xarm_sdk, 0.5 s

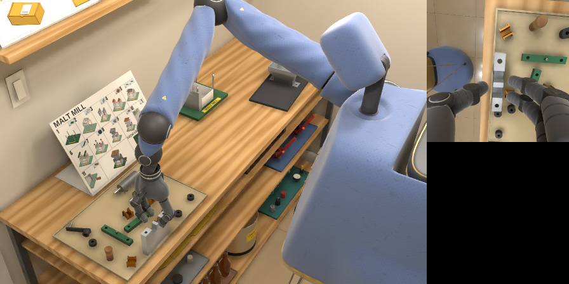R 571 197 123, 0 0 -100, 100 0 0, 32, tips 0 -28 176, 15 27 178, -15 27 178. Base. Camera -147 1031 1297, 41 -67 -63, -85 -53 1
arm.set_servo_cartesian([571.3, 196.6, 123.3, -179.9, -0.1, 89.8])
arm.set_gripper_position(181)
arm.move_thumb(0.0, -28.3, 176.4)
arm.move_index(15.2, 26.6, 177.6)
arm.move_middle(-15.2, 26.6, 177.6)
base.move(0.0, 0.0, 0.0)

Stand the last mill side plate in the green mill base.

arm.set_servo_cartesian([571.8, 196.0, 83.1, -180.0, -0.1, 90.0])
arm.set_gripper_position(179)
arm.move_thumb(0.0, -28.3, 176.5)
arm.move_index(15.2, 26.0, 177.5)
arm.move_middle(-15.2, 26.7, 177.6)
